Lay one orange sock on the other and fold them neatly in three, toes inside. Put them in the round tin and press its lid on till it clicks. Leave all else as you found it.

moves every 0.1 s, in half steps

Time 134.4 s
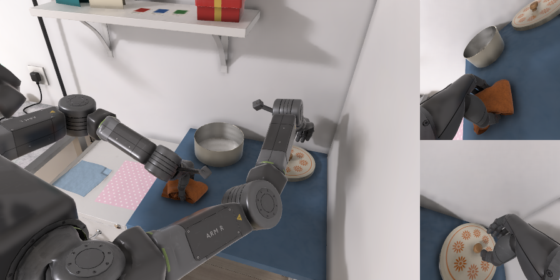C537 R567648445507599509559489580040t515519624i521575626m504574625r487575622l473577609e520618349 L482667409501600501477501403039t515485624i521432626m504430626r488430622l473432610e407610424

Lt500494500i500506500m500506500r500505500l500505500
Lt500494500i500506500m500506500r500505500l500506500
Lt500493500i500506500m500506500r500505500l500506500
Lt500493500i500506500m500506500r500506500l500506500
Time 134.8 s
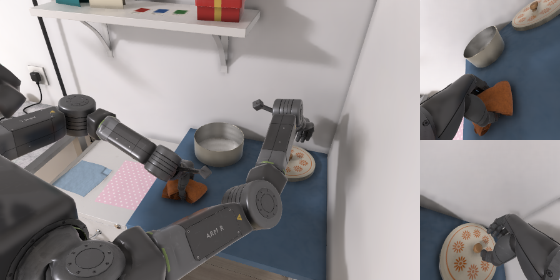C537 R567648445507599509559489580040t515519624i521575626m504574625r487575622l473577609e520618349 L482667409501600501477502403029t515482625i521439626m504437626r488436622l473439610e407610424

L498500500t500492500i500507500m500506500r500506500l500506500
Lt500491499i500507499m500506499r500506500l500506500
Lt500491499i500507499m500506499r500506500l500506500
Lt500491499i500507499m500506499r500506500l500506499
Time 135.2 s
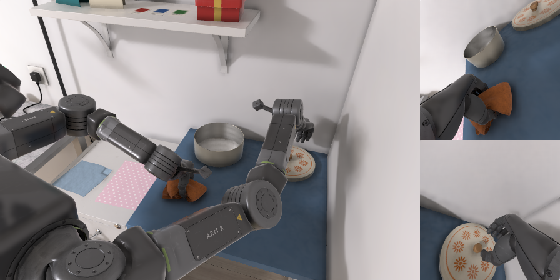C537 R567648445507599509559489580040t515519624i521575626m504574625r487575622l473577609e520618349 L482667409501600501477502403016t515476625i521446626m504443625r488443622l473446610e407610424

Lm500505500r500506500l500506499
Lt500492500i500506499m500505500r500506500
Lt500496500i500506499m500506500r500506499
Lm500506499r500506499
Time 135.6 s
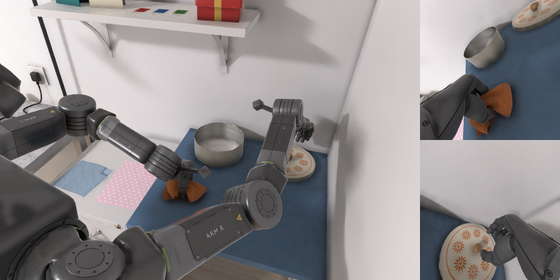C537 R567648445507599509559489580040t515519624i521575626m504574625r487575622l473577609e520618349 L482667409501600502477502403011t515475625i522449626m504448626r487450622l473451609e407610424

Lt500494499i499503499
Lt501488497i499504498m501502498
Lt501482496i499507497m501503498
Lt501480495i499509497m501504498
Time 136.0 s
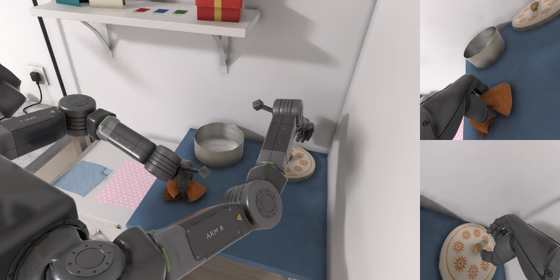C537 R567648445507599509559489580040t515519624i521575626m504574625r487575622l473577609e520618349 L482667409501600502477502403008t515472625i522449625m504448626r487453621l473451609e407610424

hold
hold
Lt501482495
hold
hold
hold
hold
Li498510496
Lm500505497
L498502498
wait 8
L496500498
hold
hold
L498502500
hold
hold
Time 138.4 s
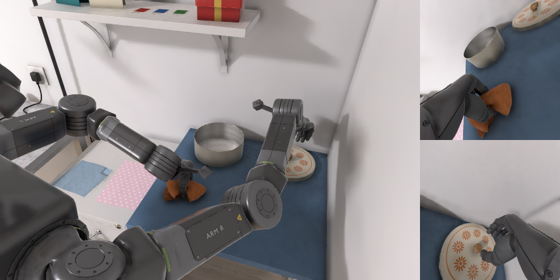C537 R567648445507599509559489580040t515519624i521575626m504574625r487575622l473577609e520618349 L482667409501600502477502403007t515471625i521450626m504448626r487453622l473451609e407610424

hold
R498498500
L498494500
L498472500
L498446498
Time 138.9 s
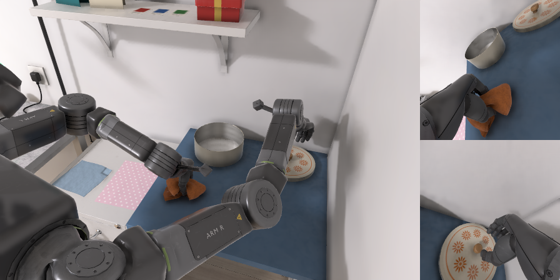C537 R567648445507599509559489580040t515519624i521575626m504574625r487575622l473577609e520618349 L482664409501600502477502403007t515471625i521450626m504448626r487453622l473451609e407609424

L498426498
L496420498
L496428500e502456502
L498442500e502452500
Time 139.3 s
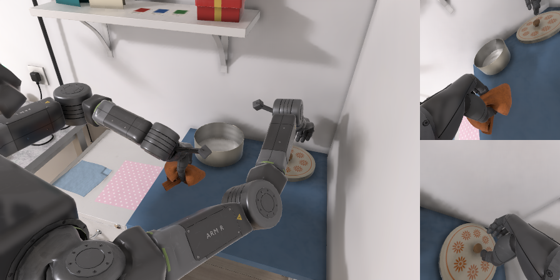C537 R567648445507599509559489580040t515519624i521575626m504574625r487575622l473577609e520618349 L482649409501600502477502403007t515471625i521449626m504448626r487453621l473451609e407602425

L498464500e502466500
hold
hold
hold
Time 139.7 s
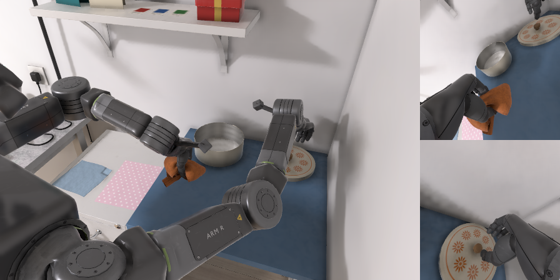C537 R567648445507599509559489580040t515519624i521575626m504574625r487575622l473577609e521618349 L482647409501600502477502403007t515471625i521449626m504448626r487453621l473451609e407597425

hold
hold
R496516496 L510488523
R496534496 L525478548
R496546496 L537472571502506500500
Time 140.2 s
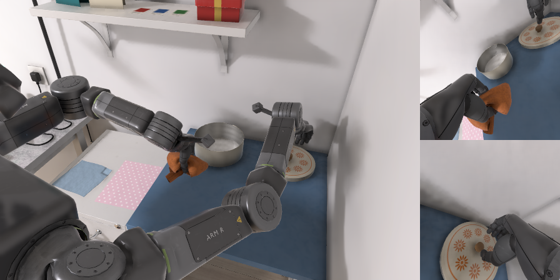C537 R567652444507599509559489580040t515519624i521575626m504574625r487575622l473577609e520620349 L484645414501600502477502403007t515471625i521449626m504448626r487453621l473451609e407597425

R496544498 L542474580502516498500e492484503
R496542498500498500500 L540480581504526498500e485488507
R496534498 L535488575506532495500e483496510
R496522496500500500500 L533498569508536495500e483506510
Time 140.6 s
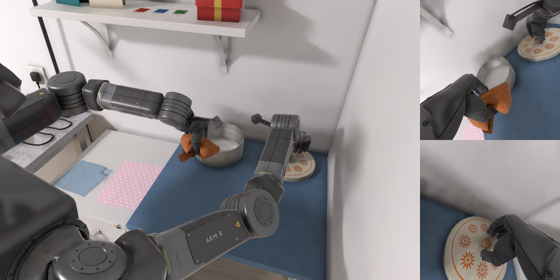C537 R567661444506599509559489580040t515519624i521575626m504574625r487575622l473577609e519624348 L493641430502600504462504408007t515471625i521449626m504448626r487453621l473451609e405594426

R498504498 L532498567507536493500e485508509
L532498563505536493500
L532498561506536495500
L532498563508538495500
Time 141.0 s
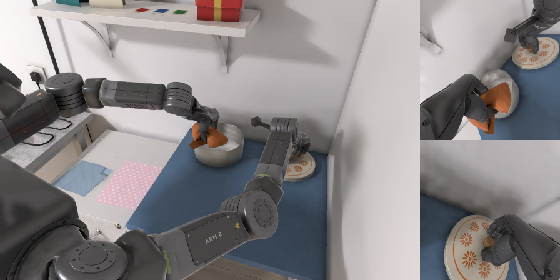C537 R567662444507599509559489580040t515519624i521575626m504574625r487575622l473577609e519624348 L500641444506600506440509420007t516471625i521449626m504449626r487453621l473451609e403596427

L532502563508538495500
L530512560505534493500
L527528554505530493500
L517548535504522496500
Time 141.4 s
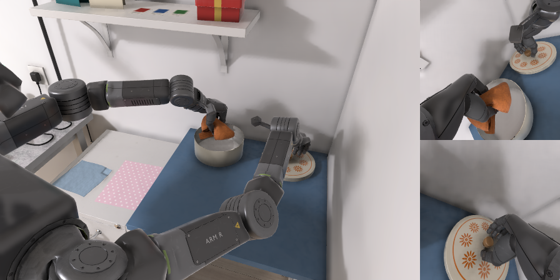C537 R567662444507599509559489580040t515519624i521575626m504574625r487575622l473577609e519624348 L507644457511599509423514437007t517471625i521449626m504449626r487453621l473451609e404601426

L507562513e511534491
L500570502e507534493
L498568498e507534493
L498564496
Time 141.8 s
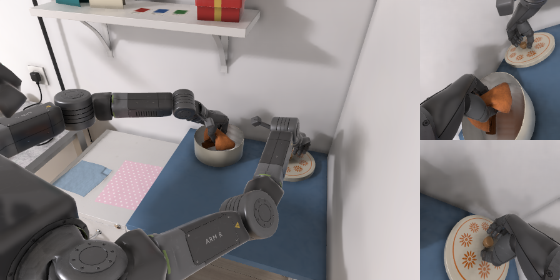C537 R567662444506599509559489580040t515519624i521575626m504574625r487575622l473577609e519624348 L509658459512599509421515441007t517470625i521449626m504449626r487453621l473451609e405608425

L498548498
L498528498
hold
L498498498
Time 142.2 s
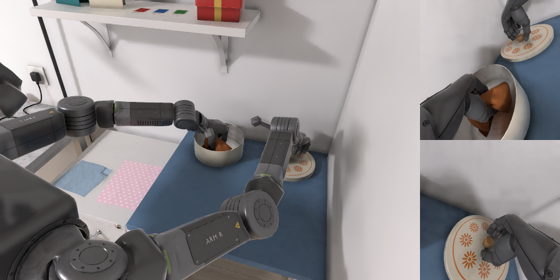C537 R567662444507599509559489580040t515519624i521575626m504574625r487575622l473577609e519624348 L509665458512599509421515441007t517470625i521449626m504449625r487453621l473451609e406611424

hold
hold
Rt500504500i500496500m500497500r500496500l500497500 Lt499484496i499509497m500504499r500499500l499499501
Rt500505500i500495500m500495500r500495500l500496500 Lt499493498i500498500m500494500r499490502l497491502
Rt500505500i500494500r500495500 Lt498507499i501484501m500484500r499476502l497480502
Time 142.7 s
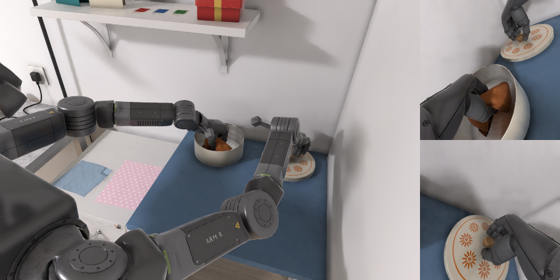C537 R567662444507599509559489580033t515523624i521571626m504571625r487571622l473574609e519624348 L509665459512599509421515441009t517470625i521446627m503445626r487448622l471446610e406611424

Rt500504500i500494500m500495500r500495500l500496500 Lt498514499i500474500m500473500r500474501l500473500
Rt500504500i500494500m500495500r500495500l500496500 Lt498516500i500476498m501478499r501482499
Rt500504500i500494500r500495500l500496500 Li500485498m501487499r501491498
Rt500504500i500494500m500495500r500495500l500495500 Lt500504500i500496499m500497499r500494499l502494499
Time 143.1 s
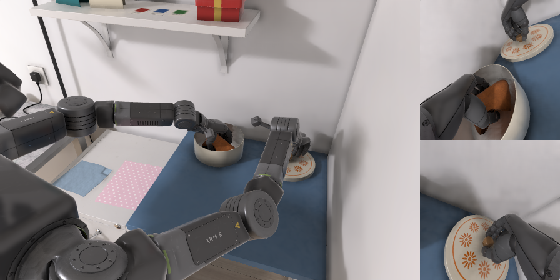C537 R567662444506599509559489580023t515527625i521564626m504566625r487565622l472570609e519624348 L509665458512599509421515441049t515485624i521421625m504421625r487425622l472422610e406611424

Rt500505500i500494500m500495500r500495500l500495500
Rt500499500i500499500r500495500l500495500 Lr500497500
Ri500500499m500498500r500495500l500494500
Rt500508498i500495498m500500499r500495500l500493500
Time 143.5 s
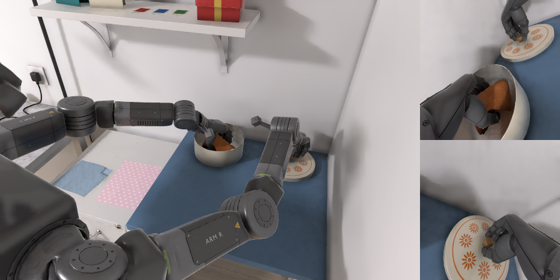C537 R567662444507599509559489580022t515526625i521563626m504562625r487559622l472563610e519624348 L509665459512599509421515441049t515485624i521422625m504421625r487421622l473419609e406611424

Rt501516496i499491498m500499499
hold
Ri499491498m500497499
Ri500490497
Rm501496499
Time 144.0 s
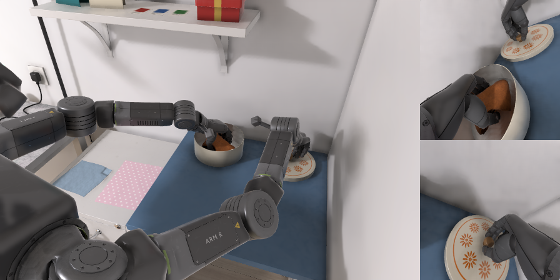C537 R567662444507599509559489580019t515529624i521562626m504563625r487556622l472558609e519624348 L509665459512599509421515441049t515485624i521422625m504421625r487421622l473419609e406611424

hold
Rt502514496
L496490498500502502500
Rt502515496i499490497 L498464500497502506500
